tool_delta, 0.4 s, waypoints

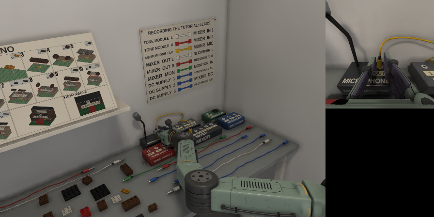R -72 633 1053, -52 23 82, 84 0 54, 20. Base. Camera 706, -3 43 90, 100 8 0

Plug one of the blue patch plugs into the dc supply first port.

R567512413504495494500 B500500500
